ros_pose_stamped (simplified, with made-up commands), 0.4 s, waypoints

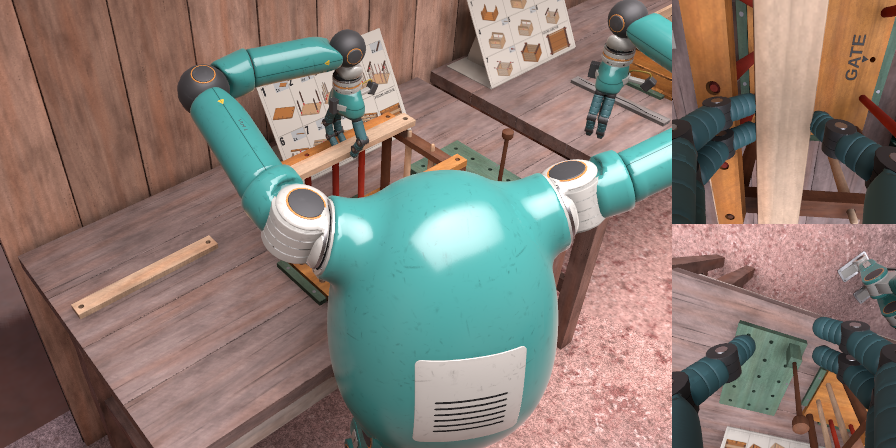R 327 -435 325, 0 1 -100, -79 62 0, 41, tips 0 -30 145, 12 28 147, -12 29 146. L 420 87 268, 3 0 -100, -87 -50 -3, 34, tips 0 26 145, 12 -25 146, -12 -25 146. Base. Camera -871 312 1179, 75 -12 -65, -16 -99 -1
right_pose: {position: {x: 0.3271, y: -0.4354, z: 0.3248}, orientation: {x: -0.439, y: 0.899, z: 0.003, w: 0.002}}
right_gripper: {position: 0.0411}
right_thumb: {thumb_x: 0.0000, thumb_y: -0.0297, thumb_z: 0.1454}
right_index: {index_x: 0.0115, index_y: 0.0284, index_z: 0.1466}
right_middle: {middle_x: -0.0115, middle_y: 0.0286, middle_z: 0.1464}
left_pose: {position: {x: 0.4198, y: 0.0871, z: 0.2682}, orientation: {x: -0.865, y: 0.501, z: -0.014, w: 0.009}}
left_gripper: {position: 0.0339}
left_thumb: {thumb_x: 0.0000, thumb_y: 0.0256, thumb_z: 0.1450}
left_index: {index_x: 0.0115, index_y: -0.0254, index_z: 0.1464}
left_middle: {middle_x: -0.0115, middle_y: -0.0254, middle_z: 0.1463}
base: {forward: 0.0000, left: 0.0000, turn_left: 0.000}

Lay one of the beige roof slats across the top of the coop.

right_pose: {position: {x: 0.3271, y: -0.4354, z: 0.3250}, orientation: {x: -0.439, y: 0.899, z: 0.003, w: 0.002}}
right_gripper: {position: 0.0414}
right_thumb: {thumb_x: 0.0000, thumb_y: -0.0295, thumb_z: 0.1453}
right_index: {index_x: 0.0115, index_y: 0.0290, index_z: 0.1465}
right_middle: {middle_x: -0.0115, middle_y: 0.0292, middle_z: 0.1464}
left_pose: {position: {x: 0.4060, y: 0.0787, z: 0.2605}, orientation: {x: -0.865, y: 0.501, z: -0.014, w: 0.009}}
left_gripper: {position: 0.0194}
left_thumb: {thumb_x: 0.0000, thumb_y: 0.0034, thumb_z: 0.1360}
left_index: {index_x: 0.0115, index_y: -0.0057, index_z: 0.1396}
left_middle: {middle_x: -0.0115, middle_y: -0.0057, middle_z: 0.1395}
base: {forward: 0.0000, left: -0.0002, turn_left: 0.000}
